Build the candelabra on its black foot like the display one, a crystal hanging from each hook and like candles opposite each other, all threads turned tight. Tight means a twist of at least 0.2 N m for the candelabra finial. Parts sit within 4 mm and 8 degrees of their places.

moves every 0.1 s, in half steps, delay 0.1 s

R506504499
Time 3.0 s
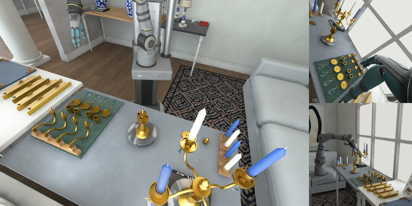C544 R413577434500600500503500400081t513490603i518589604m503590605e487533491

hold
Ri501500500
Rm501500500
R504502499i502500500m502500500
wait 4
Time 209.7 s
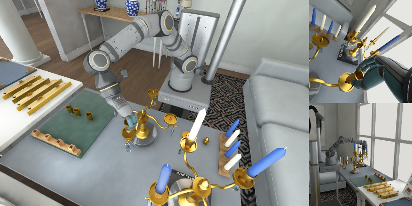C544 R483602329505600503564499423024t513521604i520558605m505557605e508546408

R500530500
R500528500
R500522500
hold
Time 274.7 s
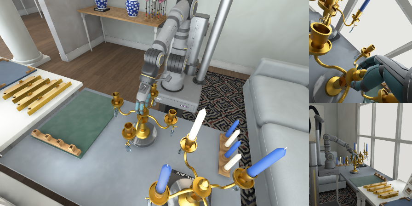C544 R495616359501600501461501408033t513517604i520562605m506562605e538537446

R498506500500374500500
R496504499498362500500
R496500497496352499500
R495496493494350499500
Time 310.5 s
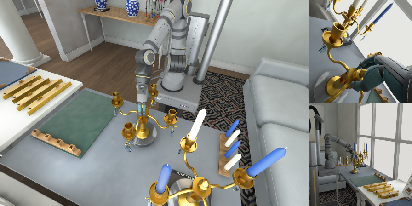C544 R495617359501600502495502400034t512516605i520563605m506562605e531537446

R496502497496354499500i500499500
R499502494494350501500m500500501
R499502492494350499500
R499506496498372498500
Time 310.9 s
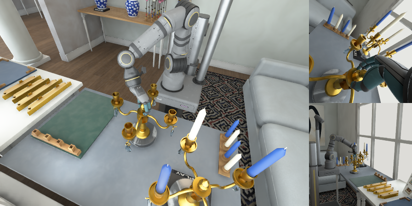C544 R495616359499600501558501419034t512516605i520562605m505563605e534539421

R498508502501416496500
hold
R500504502
hold
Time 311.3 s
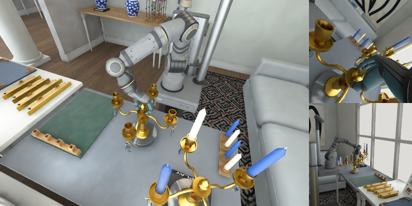C544 R495617359500600500593500463034t512516605i520562605m505563606e532546405

hold
R500504500500504500500t500503500i500498500m500497500
R500504500500506500500t500505500i500495500m500495500
R498502500500510500500t500505500m500495500
R498502500500518500500t500505500i500495500m500495500
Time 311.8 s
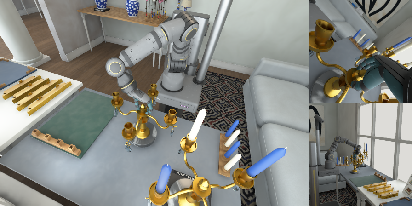C544 R495617359500600500592500462029t512518605i520560605m505560605e532546405

R498502500500552500500t500505500i500495500m500495500
R500502500500592500500t500499500i500498500m500494500
R500502502500620500500t501504499m500499499
R499506504502628500500t502510498i499497499m500498498
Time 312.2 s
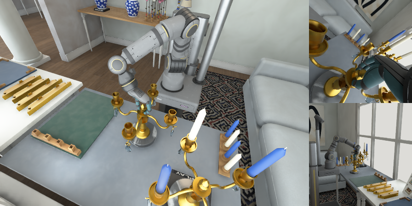C544 R495617359500600500582500443023t512520605i520556606m505555606e533543410

R499508504502632498500t503515496i499495498m500495497
R498508500500638498500t502514496i499494498m500493497
R496504497498636500500i499494498m500490497
R495502495495626503500t503511497i499494499m500491498
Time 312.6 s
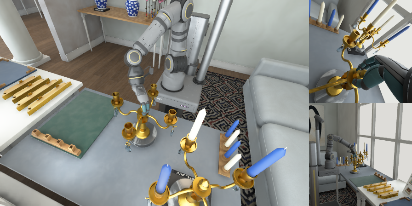C544 R495617360501600503525503403020t512524604i520555605m505558605e529537438

R494502497495616503500
R496502497497610504500
R496504497500608502500t501510498i499494499m499491498
R498504500500610500500t500511497m499490497
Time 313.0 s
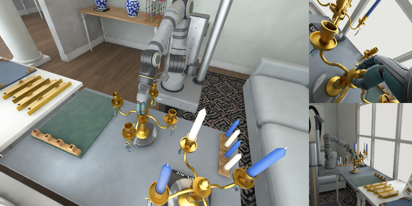C544 R495617359501600501460501408020t514524604i520556605m506558605e535537447

R496504499500620500500t500510497m499491497
R496504501500630500500t501512497i499494498m499491497
R496504501500642502500
R496504501500648502500
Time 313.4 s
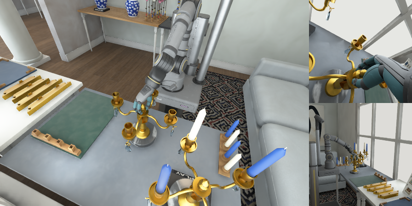C544 R495617359501600501415501448020t513523604i520555605m505557605e542537440

R498504502502652502500
R498504502502652502500
R500504502502652500500
R500504502502646500500
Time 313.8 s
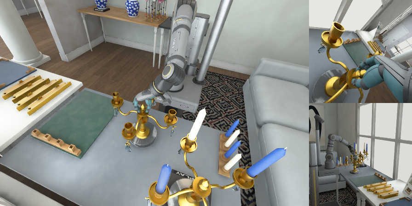C544 R495617359501600500403501524020t514523604i520555605m505556605e533538425

R502504502502610500500
R502504502502566500500
hold
Rt507513496
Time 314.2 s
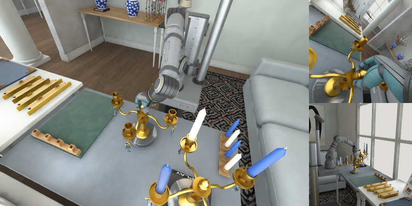C544 R494617359500600500438500578020t509523604i521554605m505556605e524543412

hold
hold
R498504500500498500500t503507499i499496499m500496499
R498502500500488500500t500501500i500499500m500499500
R498502500500452500500t500499500i500501500m500501500
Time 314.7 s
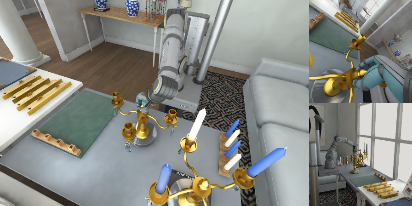C544 R495617359500600500441500580020t510523604i521556605m505555605e524543412

R498504500500414500500t500499500i500502500m500502500
R500504500500382500500t500498500i500502500m500503500
R500504500500368500500t500498500i500503500m500503500
R500504500500364500500t500495500i500505500m500506500
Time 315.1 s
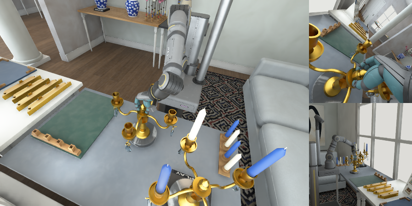C544 R495617359500600500417500555024t511520604i521558605m505557605e528540418

R500504500500370500500t502495500i499506500m500506500
R498502500500404500500i499505500m500504500
R498502500500444500500t502499500i499504500
R498502498
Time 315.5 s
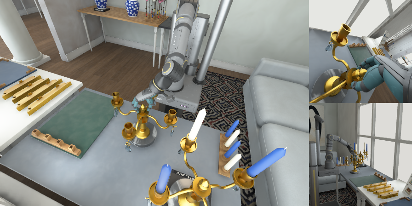C544 R495617359500600501401500489035t512516604i520563605m505563605e538537433

Ri500499500m501500500
Ri500498500
Rm500499500
Rt500505500i500496500m500495500
Ri500496500
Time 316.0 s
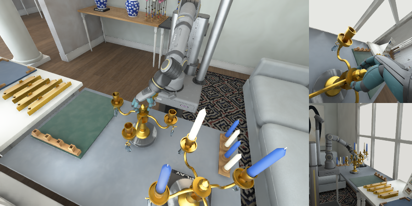C544 R495617359500600501402500479035t513516604i520563605m506563605e539537435

Ri500496500m500495500
Rt500504500i500496500m500495500
Ri500496500m500495500
Rt500501500i500496500m500501500
Ri501500500m500499500
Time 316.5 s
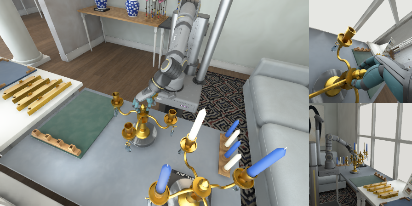C544 R495617359500600500402500479024t513521605i520557605m506557606e539537435

Rt501509498i500497499m500495498
Rt501516496i499494498m499491497
Rt501516495i499493498
Rm499491497
Ri499493499
Ri499493498
hold
R498504500500504500500
R498504500500512500500
R498504500500520500500
R498504500500526500500
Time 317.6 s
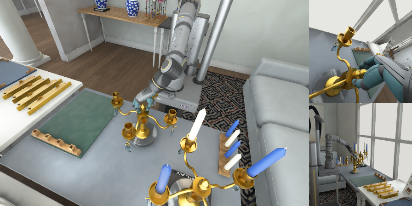C544 R495617359500600500402500481020t513523604i520556605m505556605e539537434

R498504500500528500500
R498504500500528500500t502517495i499493498m500490496
R498502500500528500500t503520494i498492498m500489496
R498502500500528500500t504522493i498491498m500488496
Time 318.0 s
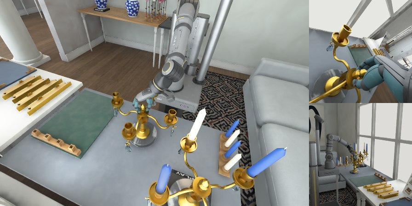C544 R495617359500600500400500495020t511523604i520555605m505556605e537537432

R498502500500530500500
R498504500500530500500m500488495
R498504500500530500500t506521493i498491497
R500504502500528500500
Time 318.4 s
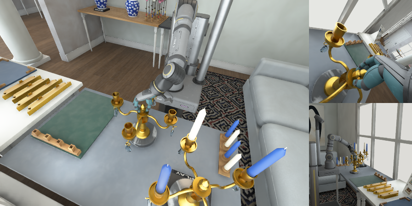C544 R495617359500600500401500510019t510523604i520555605m505556605e535537428

R500504502500528500500
R500504502500528500500t508522492
R500504502500530500500
R500504502500530500500t510521492i498491497
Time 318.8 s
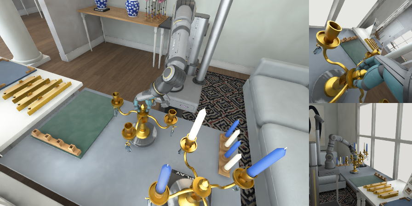C544 R495617359500600500403500525019t508524604i520555605m505556605e533538425

R500502502500530498500
R500502502500530498500
R498502498500528500500
R498502498500528500500t510521493i498489497
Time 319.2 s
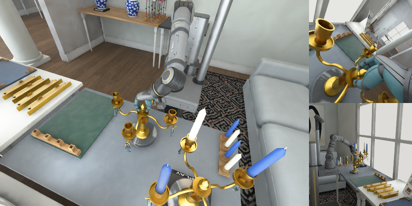C544 R495617359500600500408500540019t510524603i520556605m505555605e531539422

R498502498500528500500
R498502498500530500500
R496502497500530500500
R496504497500530500500
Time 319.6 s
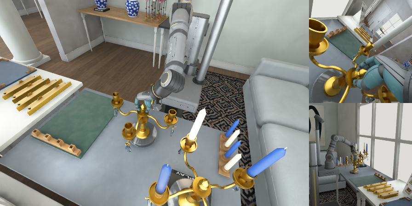C544 R495617359500600500415500553019t510524604i520556605m505555605e529540419

R496502497500528500500t511521492i498488496
R498502498500528500500
R498502498500530500500
R498502498500530500500t513522492
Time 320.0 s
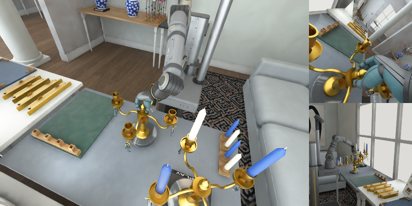C544 R495617359500600500424500565019t510524604i520555605m506555605e527541416

R496504497500530500500
R497502495500530500500i497488496m500491496
R495502495500524500500
hold
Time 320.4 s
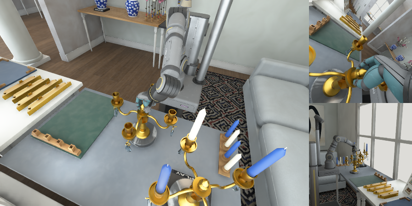C544 R495617360500600501435499576018t510524604i521556605m505553604e525543413

R495502495498508500500
Rt514522492m499492497
hold
hold
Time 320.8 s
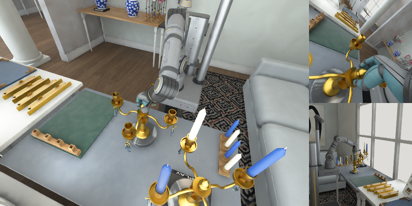C544 R495617359500600501440500580018t509524604i520556605m505553604e525543412

R494504497500502500500t508511497i498493498m500496498
Rt500499500i500499500m501500500
Rt500499500i500501500m501501500
R496502497500502500500t501499500i500502500m500501500
Rt502499500i500502500m500502500
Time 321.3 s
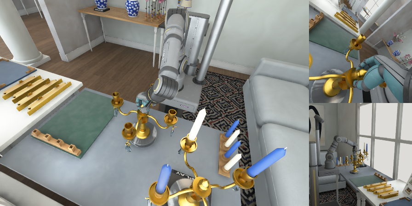C544 R495617359500600501441500581022t508522604i521557605m505555605e525543411

R496502497500496500500t502498500i500503500m500502500
R496504499500460500500t503493500i500506500m500507500
R498504500498416500500t504492500i500505500m500508500
R500502500498380500500t503495500i500502500
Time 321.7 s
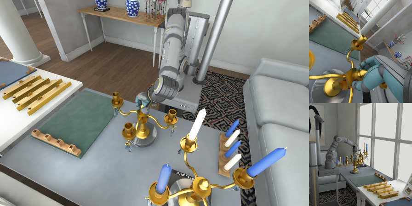C544 R494617359500600501434500576031t510518604i520562605m505560605e525543412

R500502500500362500500i500501500m500502500
R500502500500358500500t500501500
R500502500500364500500
R500502502500400500500
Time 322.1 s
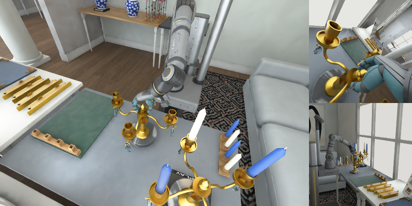C544 R495617359501600500401501513036t512515604i520563605m505563605e533538425

Rt500500501
hold
R498502498500494500500
hold
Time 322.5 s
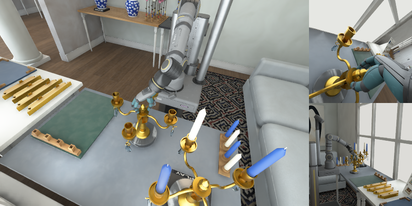C544 R495617359500600500402500479036t512515605i520564605m505564605e539537435

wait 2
R496504497t500506499i500495500m500496500
hold
Rt500505500m500496500
Rt500503500i500496500m500496500
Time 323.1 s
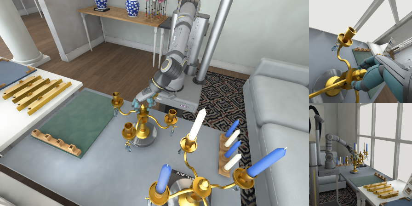C544 R495617359500600500402500479029t512519604i520560605m505561605e539537435

Rt500503500i500496500m500496500
Rt500504500i500496500m500496500
Rt500499500m500496500
Rt501507498i499497499m500497499
R498504500500508500500t502516495i498493498m500494497
R498504500500516500500t502523492i498490497m500491496
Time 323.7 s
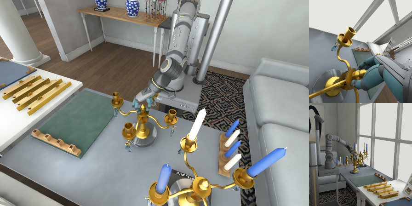C544 R494617359500600500402500479023t512521604i520556605m505556605e539537435

R498502500500524500500
R498502500500528500500i499489497m500490497
R498502500500528500500
R498502500500528500500t504521493i498490497m499490496
